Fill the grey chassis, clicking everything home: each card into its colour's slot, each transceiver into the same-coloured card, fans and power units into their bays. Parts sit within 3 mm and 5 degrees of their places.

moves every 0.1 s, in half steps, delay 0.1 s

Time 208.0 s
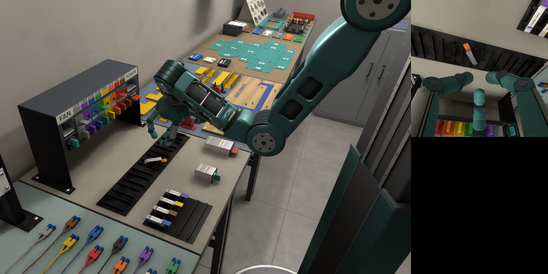C535 R479640442466594507439484422023t500480652i517510652m483510653e546605403

R502512499499536515500
R502514499497536516500
R502514499497534516500
R501514502495534515500
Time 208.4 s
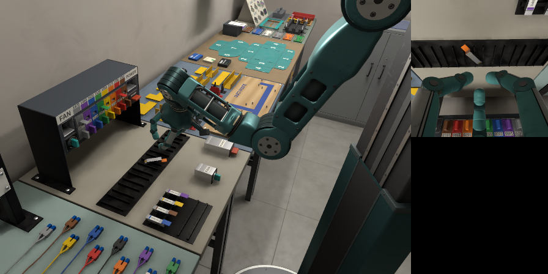C535 R479643442459590516424475440023t500480652i517510652m483510653e549606401

R501514502490534512500
R500514504485532512500
R498512507481528513500
R499512509480526514500
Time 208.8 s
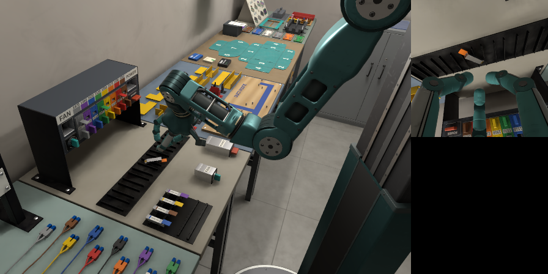C535 R479646443454587519415464462023t500480652i517510652m483510653e550606402

R498512507477526513500
R498512507475526513500
R496512508475526513500
R496512508477526513500
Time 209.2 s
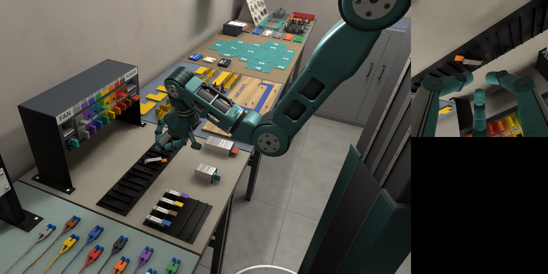C535 R478648444449585514414451486023t500480652i517510652m483510653e550606404

R496512508474526512500
R498512507474526510500
R498512507473528508500
R496512508473528508500
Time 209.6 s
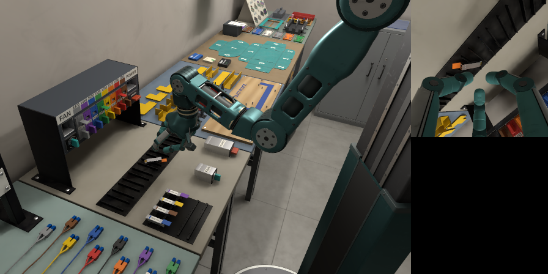C535 R478651446444583509418444513023t500480652i517510652m483510653e550605407

R496512508472528506500
R498512507472528504500
R498512507470528505500
R496512508471526502500
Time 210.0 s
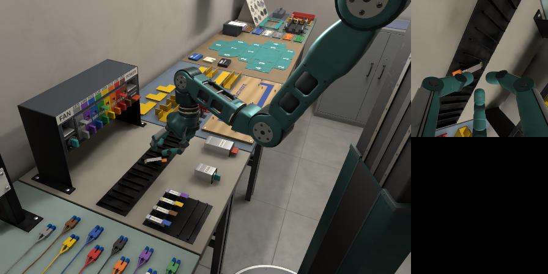C535 R477653447442582504426446541023t500480652i517510652m483510653e549604411

R496512508470526500500
R496510508470524498500
R498512507471524498500
R498510505478520499500
